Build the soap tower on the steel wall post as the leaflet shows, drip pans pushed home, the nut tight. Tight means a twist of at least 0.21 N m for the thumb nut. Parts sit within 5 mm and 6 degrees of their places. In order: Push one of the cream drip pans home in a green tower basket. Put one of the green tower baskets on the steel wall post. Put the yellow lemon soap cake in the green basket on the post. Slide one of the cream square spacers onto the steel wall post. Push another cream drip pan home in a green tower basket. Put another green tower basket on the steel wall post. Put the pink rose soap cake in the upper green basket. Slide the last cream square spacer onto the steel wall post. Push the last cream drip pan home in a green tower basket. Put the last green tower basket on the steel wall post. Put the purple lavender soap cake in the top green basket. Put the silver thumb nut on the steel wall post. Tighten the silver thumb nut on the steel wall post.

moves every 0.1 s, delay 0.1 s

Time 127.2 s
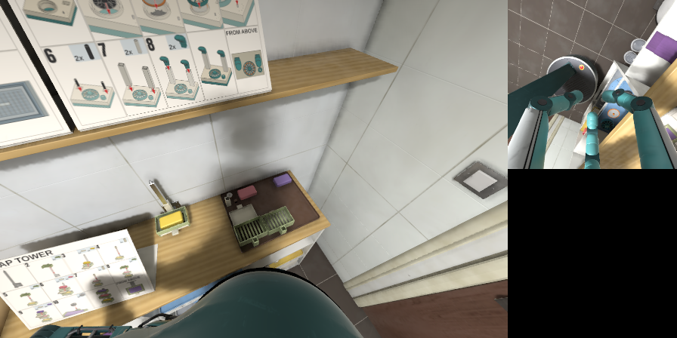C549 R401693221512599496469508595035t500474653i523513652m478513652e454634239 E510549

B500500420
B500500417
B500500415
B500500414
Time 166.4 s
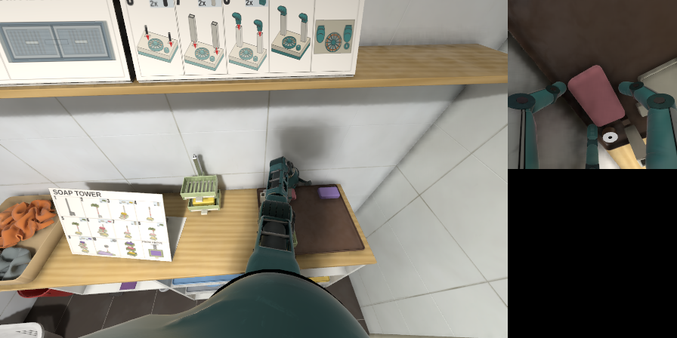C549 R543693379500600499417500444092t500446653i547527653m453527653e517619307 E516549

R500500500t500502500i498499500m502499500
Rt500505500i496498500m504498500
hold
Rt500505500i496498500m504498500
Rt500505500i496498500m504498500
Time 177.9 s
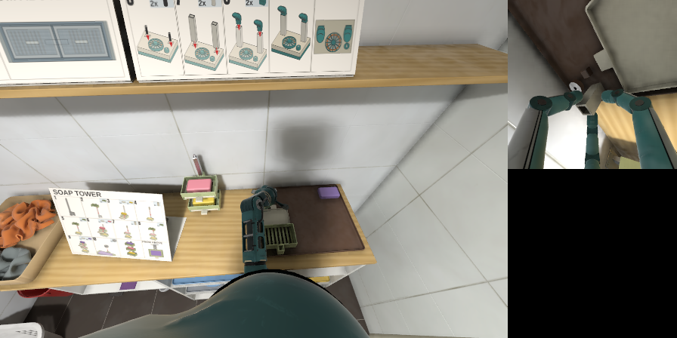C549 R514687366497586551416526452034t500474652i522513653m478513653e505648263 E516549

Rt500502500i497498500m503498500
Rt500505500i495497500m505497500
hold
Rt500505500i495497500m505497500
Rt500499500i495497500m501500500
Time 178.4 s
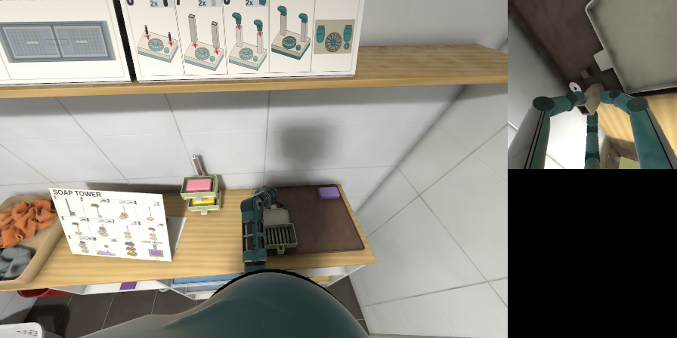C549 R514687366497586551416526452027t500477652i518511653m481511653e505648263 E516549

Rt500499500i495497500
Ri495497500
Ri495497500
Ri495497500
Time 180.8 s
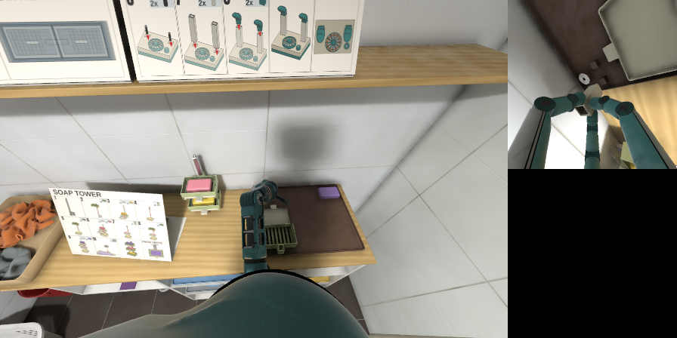C549 R514677366497586551416526452013t500479652i503502650m483510652e504647265 E516549

R495493501
R488486501499500499500
R480478501498500498500
R472468502497500497500
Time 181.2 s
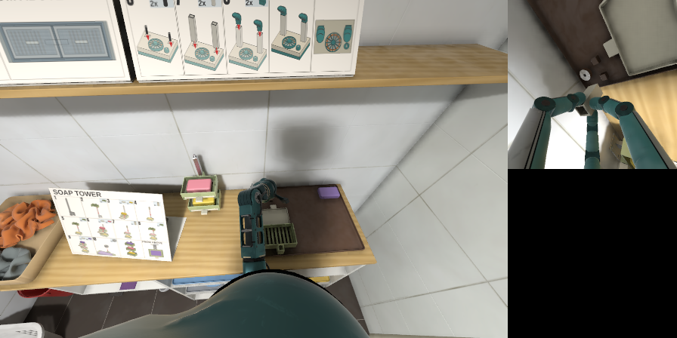C549 R511674367497586550416526452012t500479652i503502650m483510652e504647266 E516549

R465459502497500498500i488493492m520487488
R460453501497500499500m520487487
R457449500498500499500m520487487
R455446500i489493492m520487487
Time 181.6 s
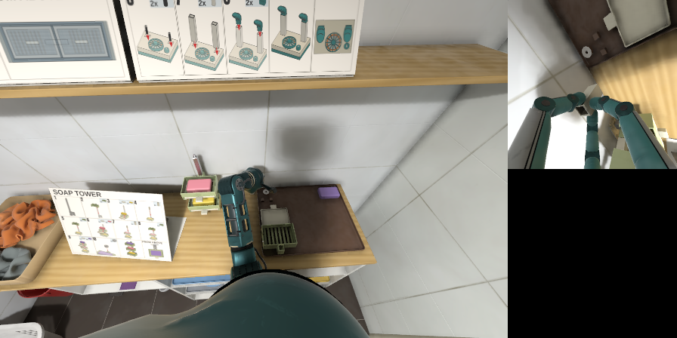C549 R498658367500588547417527451012t500479652i503502650m483510652e497643275 E516549

R454446499499501500500m520486487
R454446498m520486487
R454446498m520486487
R454448498m520486487
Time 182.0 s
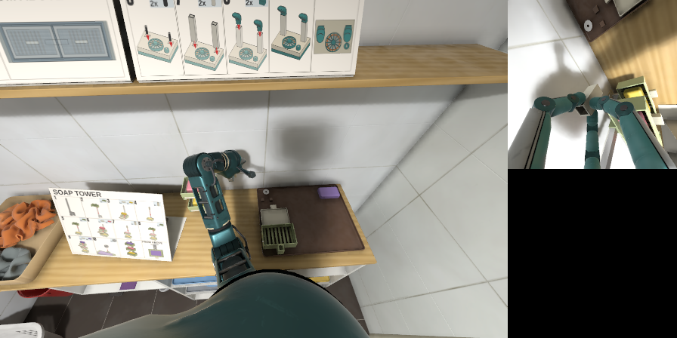C549 R478635367501589546417527451012t500479652i503502650m483510652e484634287 E516549

R454450499500499501500i489493493m520486487
R454455502m520486487
R456464505m520486487
R463477509499499500500i489494493m520486487
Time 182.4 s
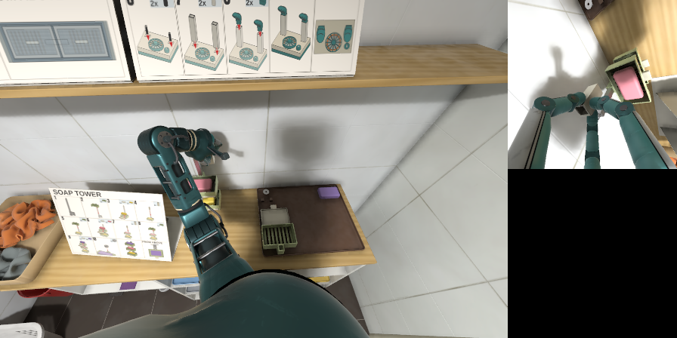C549 R459614366501589546417526451012t500479652i503502650m483510652e468618296 E516549

R471487512m520486487
R481495511500499501500m520486487
R489499507i490494493m520486487
Rm520486487
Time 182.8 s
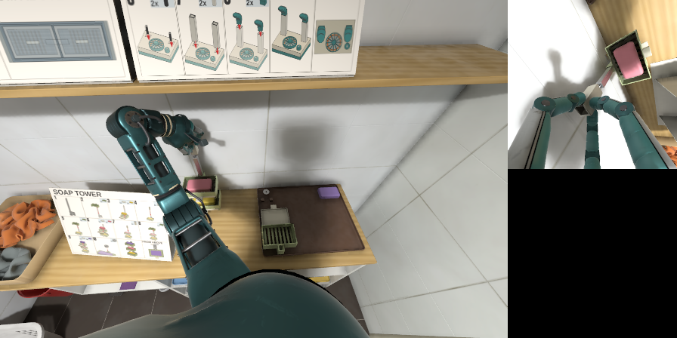C549 R447608370501589545417526450012t500479652i503502650m483510652e460608299 E516549

Rm520485487
Rm520485487
Rt500517492m520485487
R500501501m520485487
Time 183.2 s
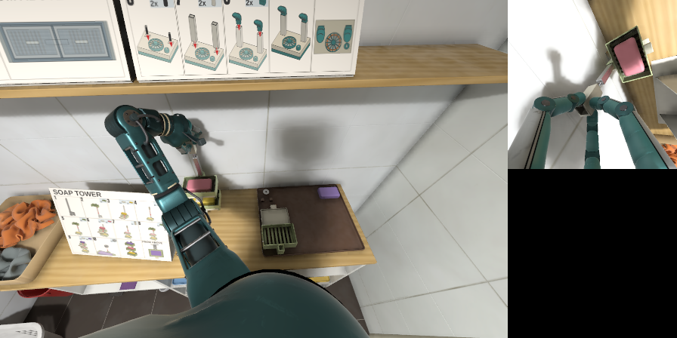C549 R445608371500589546417525450012t500479652i503502650m483510652e459607299 E516549

R500503501m520485487
R501505500m520485487
R501505499499500500500i491494494m520485487
R500505500m520485487
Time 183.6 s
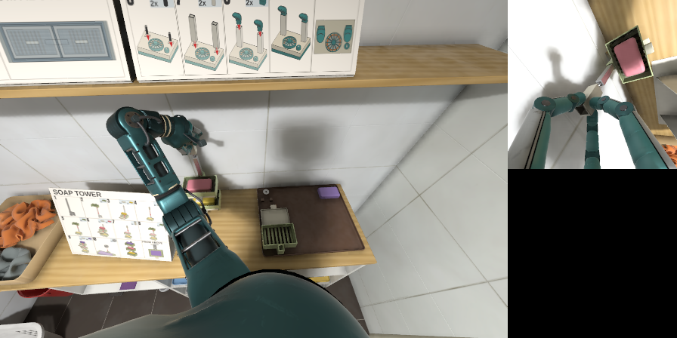C549 R445609371500589546417525450012t500479652i503502650m483510652e460608299 E516549

R500506500m520485487
R500507500m520485486
R500506500m520485486
R500505500499500500500m520484486
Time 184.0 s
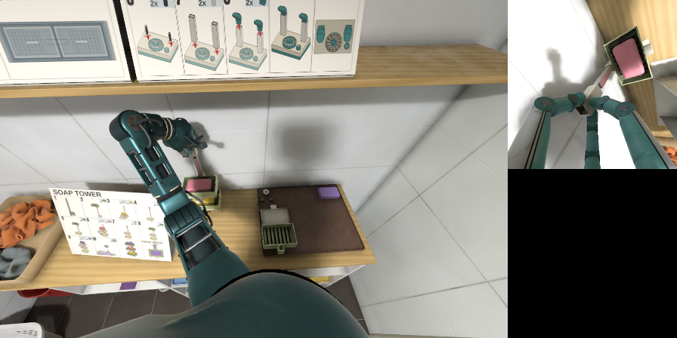C549 R445611371500589545417525450012t500479652i503502650m483510652e460609299 E516549

R500505500m520484486
R500505500m520484486
R500506499i491495494m520484486
R500506499m520484486
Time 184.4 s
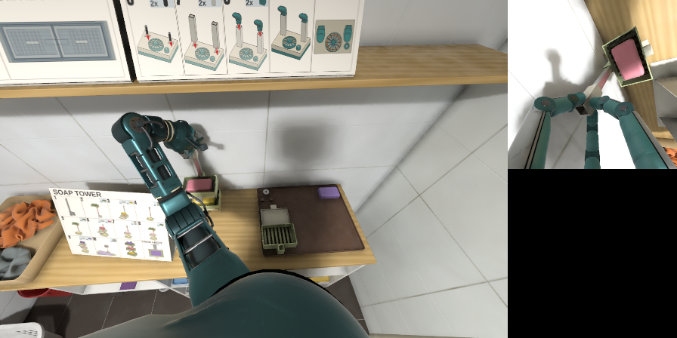C549 R445614371500590544417524449012t500479652i503502650m484510652e461610298 E516549

R500506500m520484486
R501506500m520484486
Ri492495495m520484486
Ri492495495m520484486
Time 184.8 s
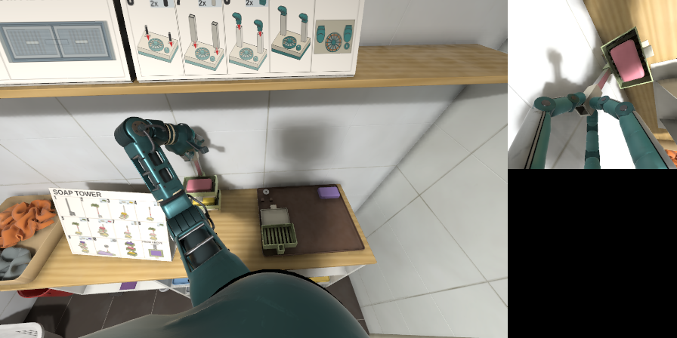C549 R445617371500590544417525449012t500479652i503502650m484510652e462612297 E516549

R500500500t499517491i492495495m520484486
Rt499517491i492495495m520484486
Rt499517491i492495495m520484486
R500501500t499517492i492495495m520484486
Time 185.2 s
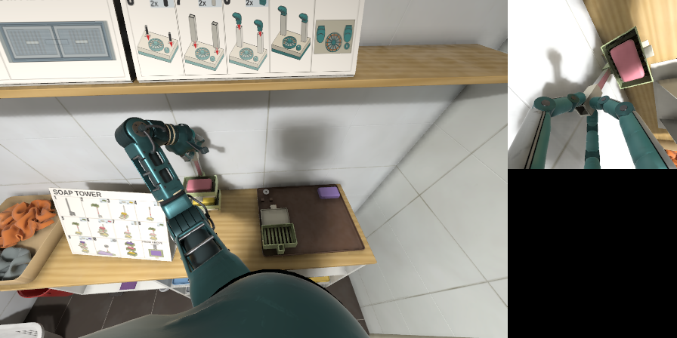C549 R445617371500590544417524449012t500479652i503502650m483510652e462612297 E516549

R500504500t499517492i492495495m520484486
R500511499t499517492i492495495m520484486
R500516499t499517492i492495495m520484486
R500521499501500500500i492495495m520484486
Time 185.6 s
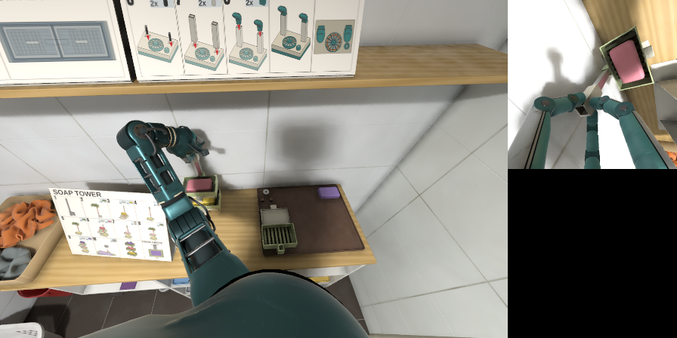C549 R445619371500590544417524449012t500479652i503502651m483510652e462613297 E516549

R500524500m520483486
R501527499m520483486
R501528499t499517491m520483486
R500527499t499517491m520483486
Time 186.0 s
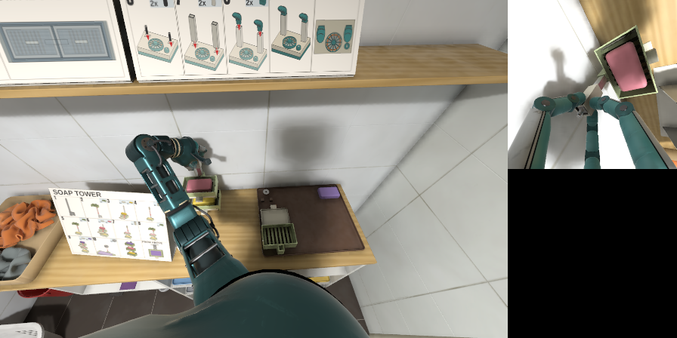C549 R445629371500589545417525450012t500479652i503502650m483510652e464619293 E516549

R500524499t499517491m520483485
R501517499t499517491m520483485
R501512499t499517491m520483485
R500508499t499517492m520483486
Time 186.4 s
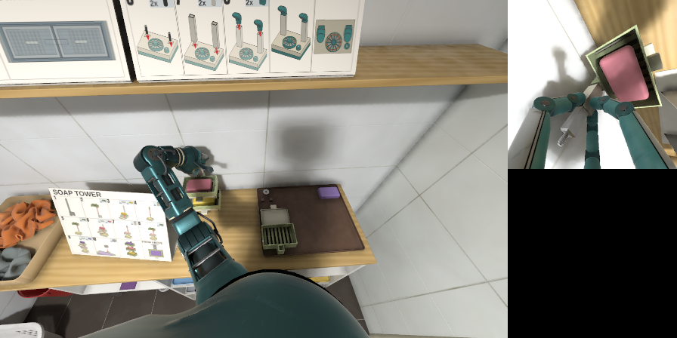C549 R445639371499589545417525450012t500479651i503502650m483510652e467623291 E516549

R500505499t499517492m520483486
Rm520483485
Rt499517491m520483485
Rt499517491m520483485
R501501499m520483486
Rt499515493i494496496m518486488
Rt500506498i497498499m507493496
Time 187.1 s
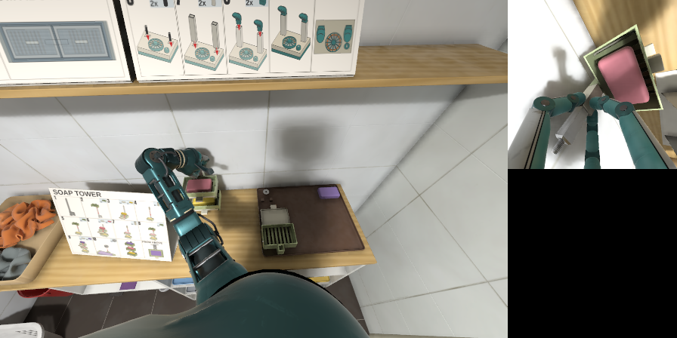C549 R445641371499589545417525450012t500479651i503502650m483510652e467623290 E516549

Rt500499500i501500500m499500500
Rt500499500
R500501499t500499500i502501500m499501500
R500501500t500498499i503502500m499501499
Rt500496500i505503501m497502500
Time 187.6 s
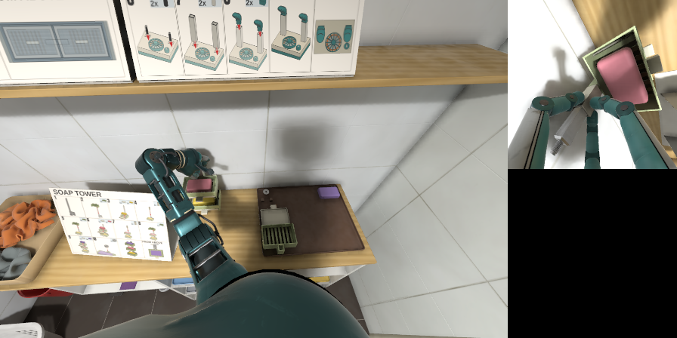C549 R445641371500589545417525450017t500477652i504503650m481511653e467624290 E516549

Rt500492500i512507501m495503500
Rt500495501i516509502
Rt500498501m498501500
R500499500t500502500i508505501
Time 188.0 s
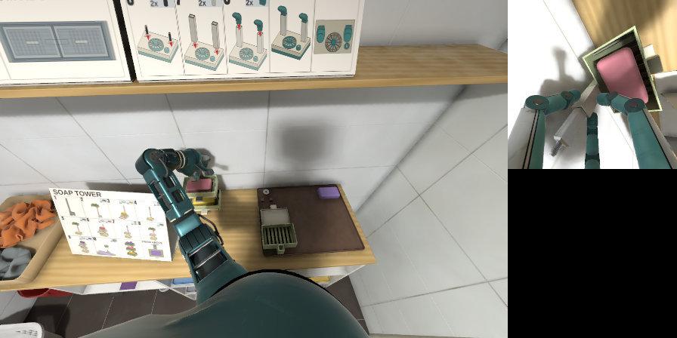C549 R445641371500589545417525450032t500470652i514508651m477513652e467624290 E516549

R500497500t500504500
R500493499t500503500
R500486494
R499480488500500501500t500498500i502501500m499501500
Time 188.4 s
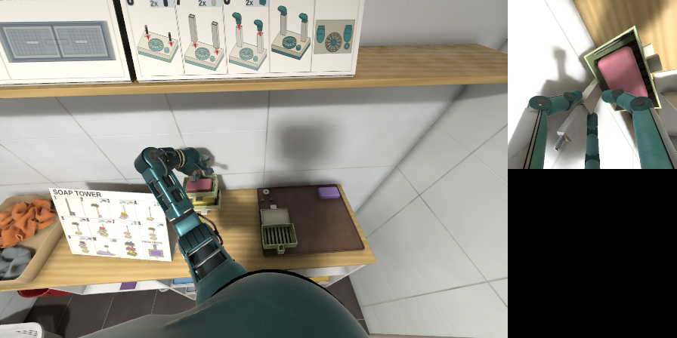C549 R445639371500589545417525450036t500474652i522513652m477514652e467623290 E516549

R500478482502502503500i502501500
R502480478505504506500i502501500
R508487478509508511500
R513494482512512517500
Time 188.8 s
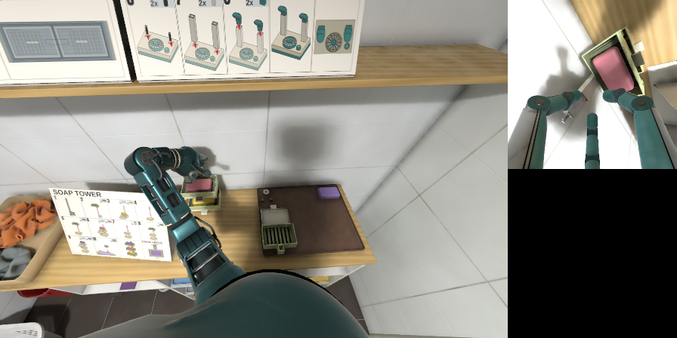C549 R445630363495587550414522454040t500471652i524514652m476514652e466625288 E516549

R519502488513514520500
R523506493513515521500
R525510498511516521500
R525512501510516522500
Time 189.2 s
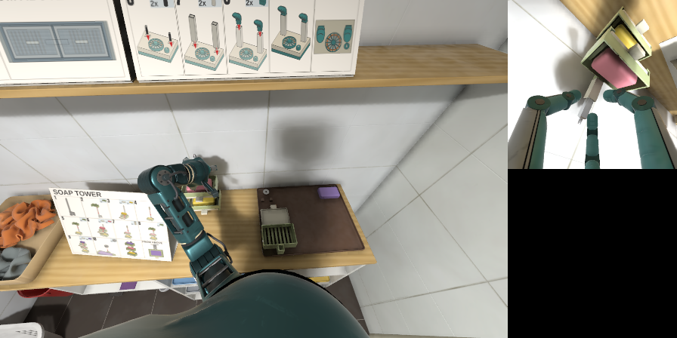C549 R453631359484572567403501476040t500471652i524514652m475514652e474634280 E516549

R526513504509516522500
R526513505507517523500
R525513505506517523500
R525513505505517523500
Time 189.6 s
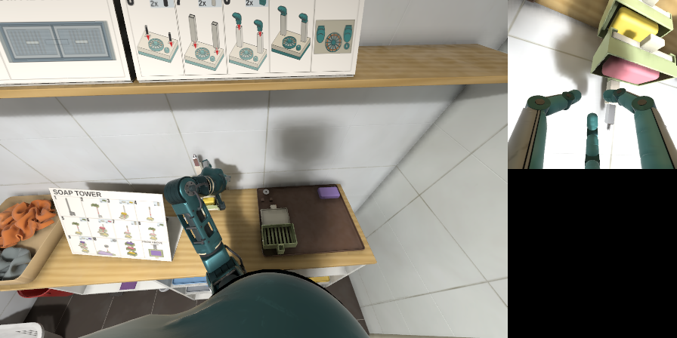C549 R462635361481559578403475495040t500471652i524514652m475514652e484641274 E516549

R524513505504517523500
R523514505503518524500
R521515505501518524500
R520515504500517523500
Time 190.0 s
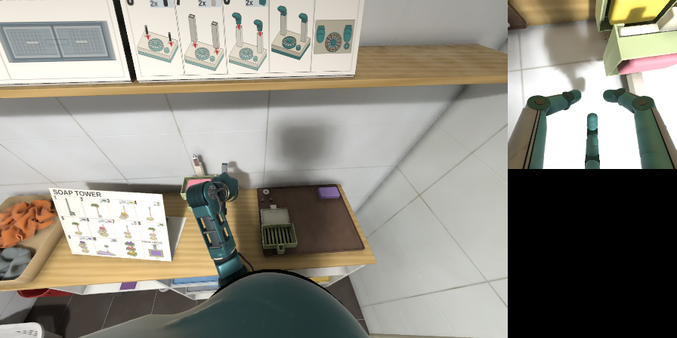C549 R474641363484546587422440518040t500471652i524514652m475514652e491645270 E516549

R520515504500517523500
R520516503499518523500
R519516503498519523500
R518514502498519523500
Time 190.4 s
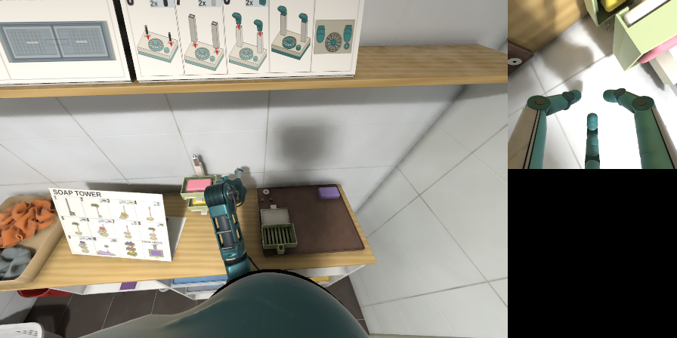C549 R481647365491543590450420533040t500471652i524514652m475514652e496646268 E516549

R517514502497518522500
R517514502496518522500
R517513502496519522500
R517512501495520521500
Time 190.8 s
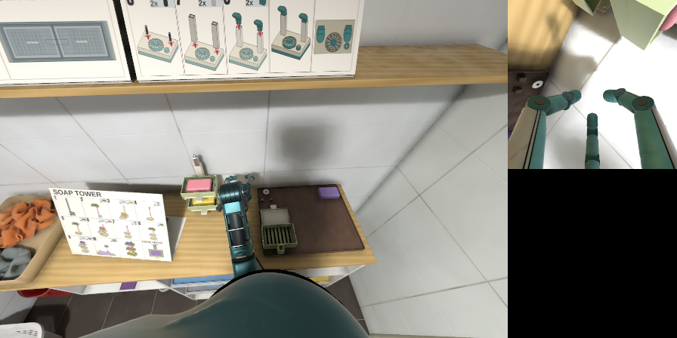C549 R490654366502546589494411546040t500471652i524514652m475514652e500646268 E516549

R517512501494520521500
R517512501494520521500
R517511500494520520500
R517510500493520519500
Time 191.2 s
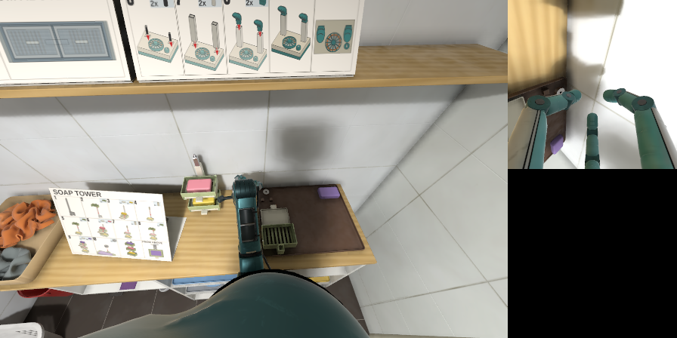C549 R498660366513555582535420549040t500471652i524514652m475514652e502646269 E516549

R517510500492521519500
R517510499492521518500
R517510499491521518500
R518509499490522517500
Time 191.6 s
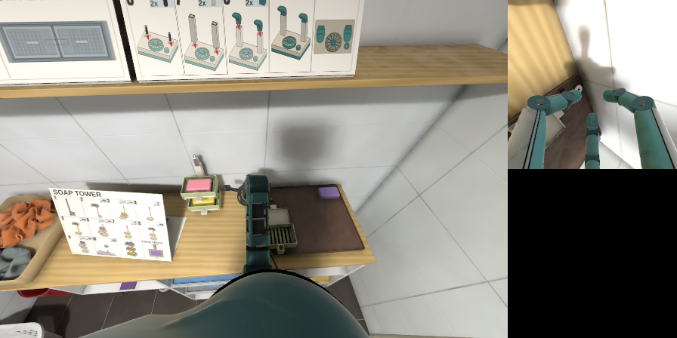C549 R504664365519567572565436542040t500471652i524514652m475514652e505645273 E516549

R518509498489522516500
R518509498488522516500
R518509497488522515500
R519509497487522514500
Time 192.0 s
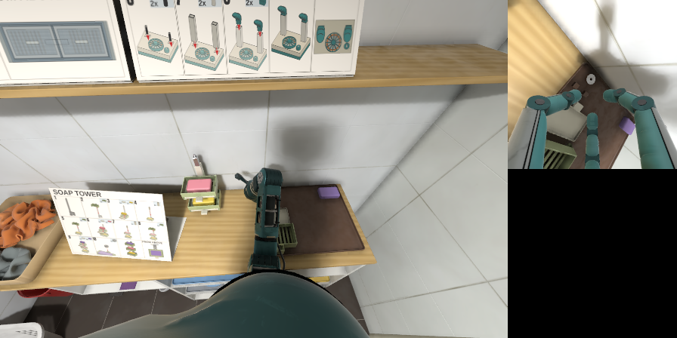C549 R512669364521584551591464522040t500471652i524514652m475514652e509642278 E516549

R518509496486522513500
R518509496485522513500
R517510496485522512500
R516511496485522511500
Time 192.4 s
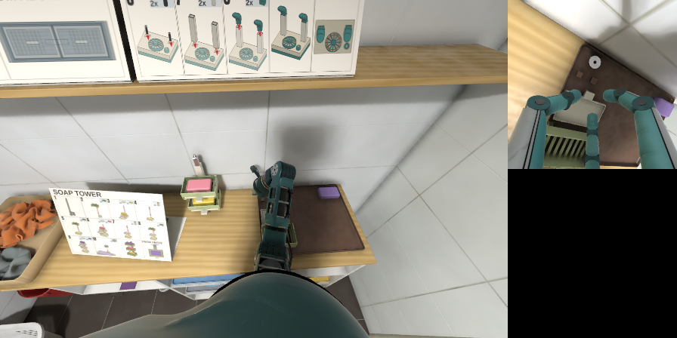C549 R519672362517594529598482500040t500471652i524514652m475514652e515638285 E516549

R515514496485522510500
R513516496485523510500
R510518496487520508500
R507519497490516506500
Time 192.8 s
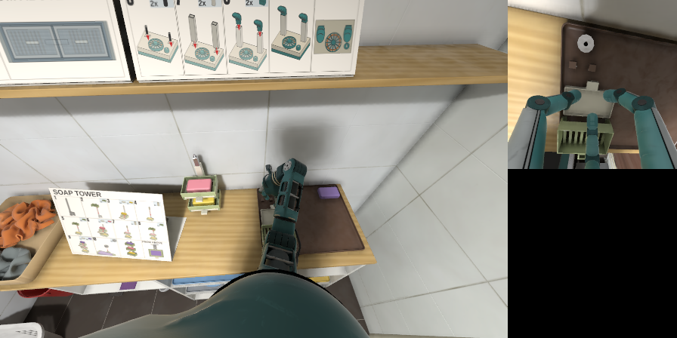C549 R526679359505600500594495466040t500471652i524514652m475514652e520634290 E516549

R504516498494510503500
R501512499
R500507500
R500503500500500500500
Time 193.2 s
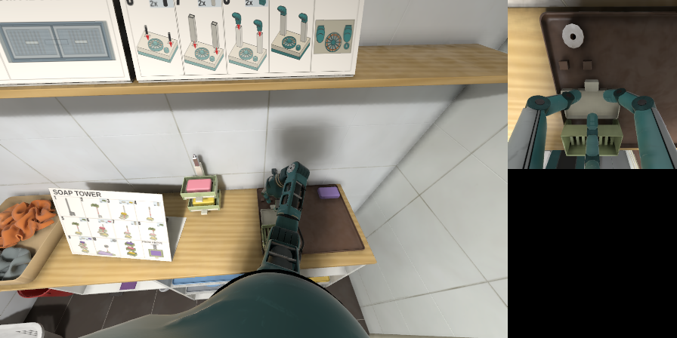C549 R527685358500600491589496456040t500471652i524514652m475514652e522632292 E516549

hold
hold
R500502500
R499505500
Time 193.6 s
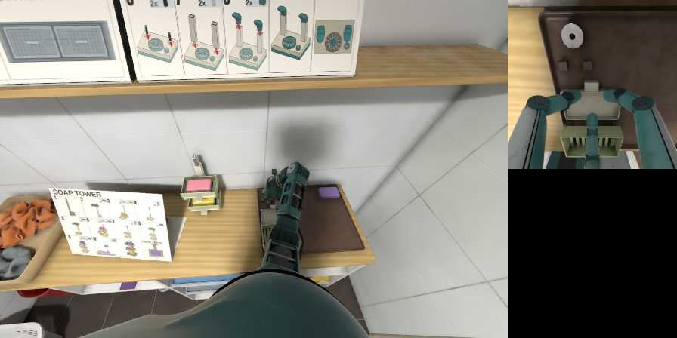C549 R527686358500600491589496455040t500471652i524514652m475514652e522632292 E516549

R499511500
R500516500
R500517500
R500515500
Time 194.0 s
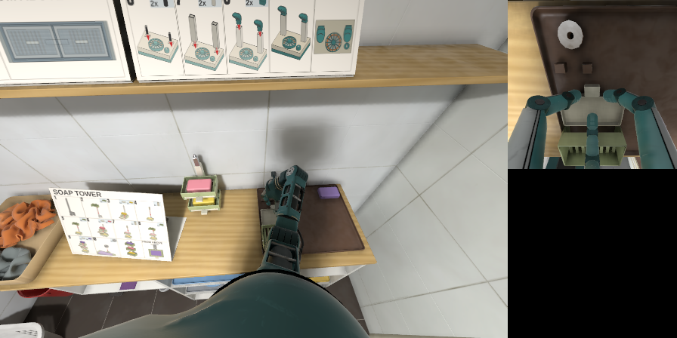C549 R527691358500600491590496456040t500471652i524514652m475514652e522632292 E516549

R500510500
R500506500
hold
hold
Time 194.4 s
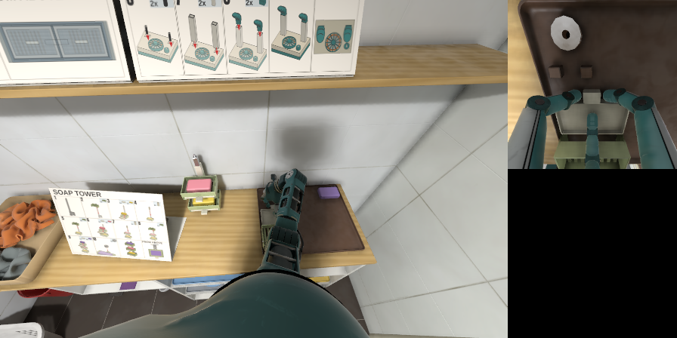C549 R527695358500600491589496456040t500471652i524514652m475514652e522632293 E516549

R500500500
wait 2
R500501500
R500502500
R500503500
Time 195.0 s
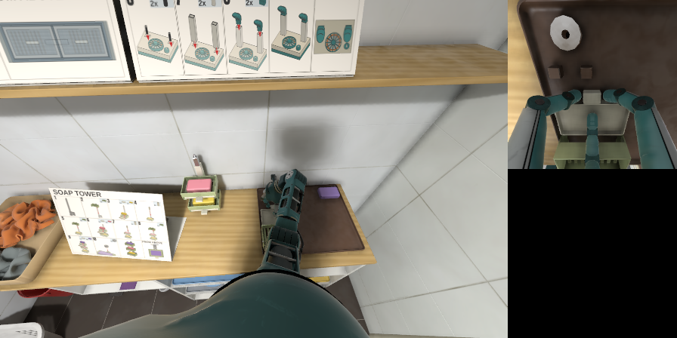C549 R527696358500600491589496456040t500471652i524514652m475514652e522632292 E516549

R500503500t500502500i498499500m502499500
Rt500505500i496498500m504498500
hold
R500503500t500505500i496498500m504498500
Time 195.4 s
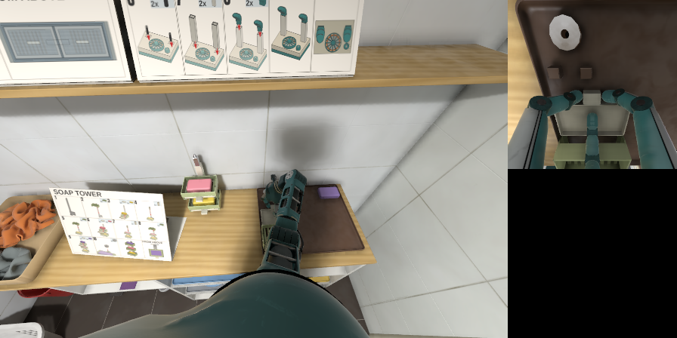C549 R527696358500600491589496455035t500474652i522513652m477514652e522631293 E516549

Rt500499500i496498500m504498500
Rt500499500i499500500
Rm504498500
Rm504498501
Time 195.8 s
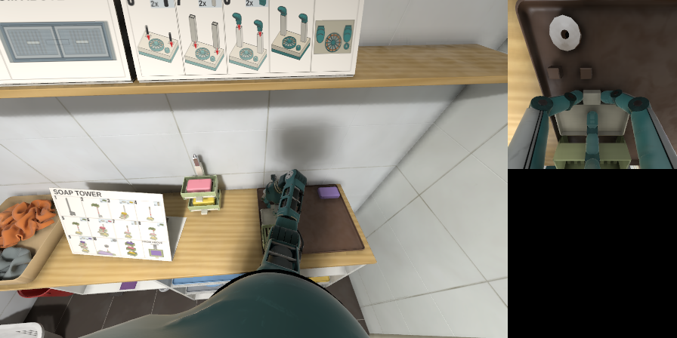C549 R527696358500600491589496456032t500474653i521512653m480512652e522631293 E516549

hold
Rm504498500
R500504500m505497500
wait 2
R500503500m504498500
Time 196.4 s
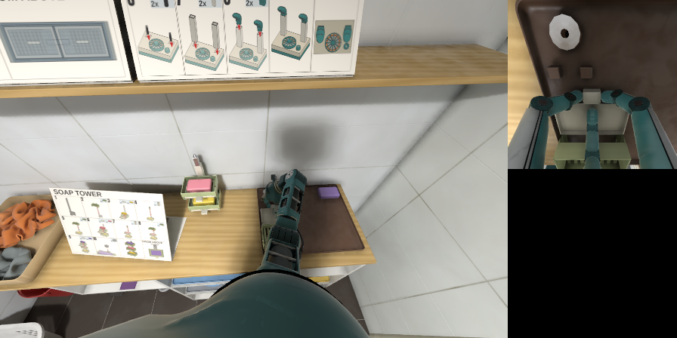C549 R527696358500600491589496456028t500474653i521512653m485509652e522631293 E516549

Rm503498501
Rm503498501
R500504499m503498501
Rm503498501
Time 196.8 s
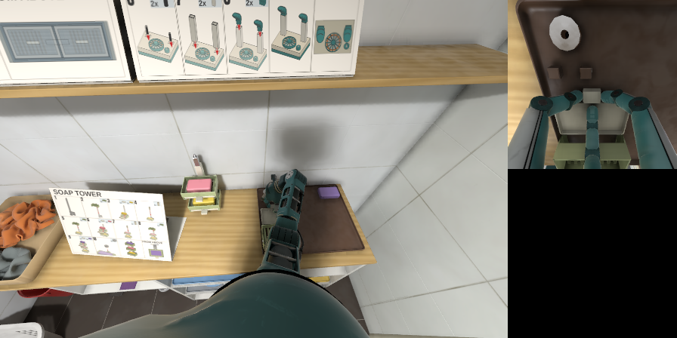C549 R527696358500600491589496456025t500474653i521512653m489506652e522631293 E516549

Rm503498501
R500504500m503498501
Rm504498501
Rt500502500i498499500m501500500
R499504500t500507497i491495496m506496495
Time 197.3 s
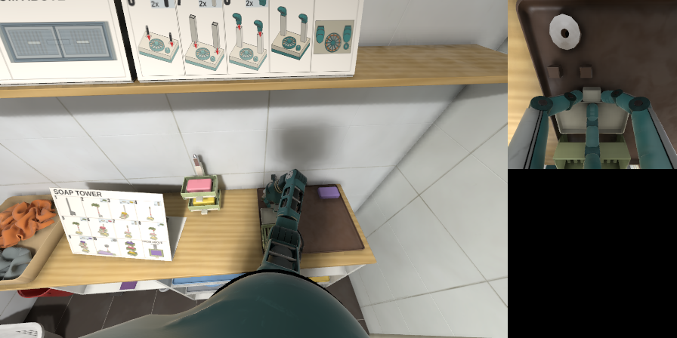C549 R527696359500600491589496456022t500474653i521512653m494504652e523631293 E516549

Rt500513495i484491492m512493491
R500503500t500516493i480489489m516491488
Rt500514494m515492490
hold
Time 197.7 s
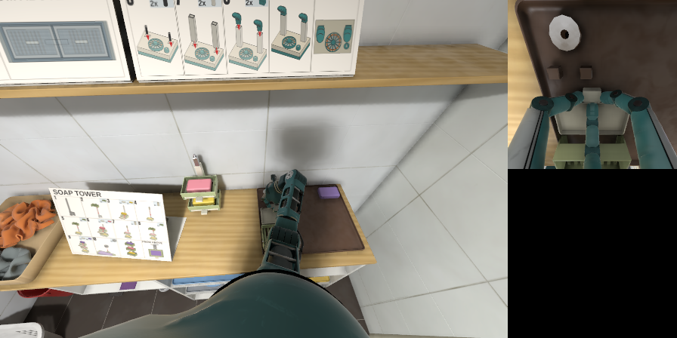C549 R527696358500600491589496456017t500476652i519511652m496502650e522632293 E516549

hold
R500499500
R500497500
R500496500t500512495i484491492m511494493
R500496499t500509496i487493494m508495495
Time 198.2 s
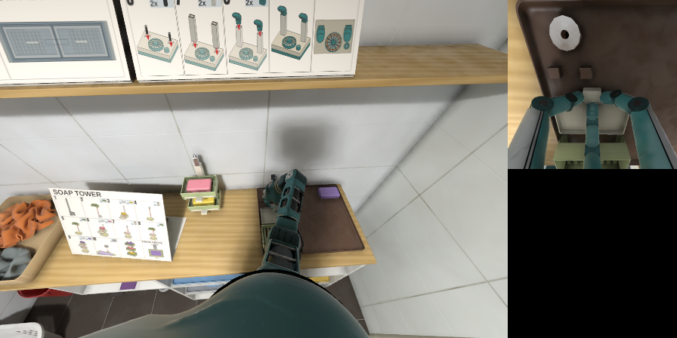C549 R527696358500600491589496456016t500477652i519511652m497502650e522632292 E516549

R500497499
Ri487493494
Rt500510496i487493494
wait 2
R500500499
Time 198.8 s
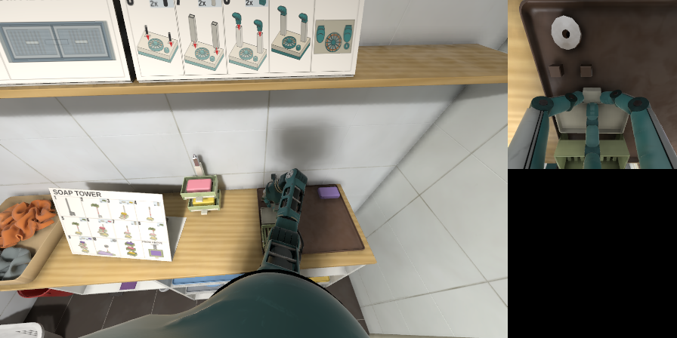C549 R527695358500600491589496456017t500476652i519511652m496502650e522632292 E516549

R500500498
R500500495499499500500
R500500493
R501500493499500500500
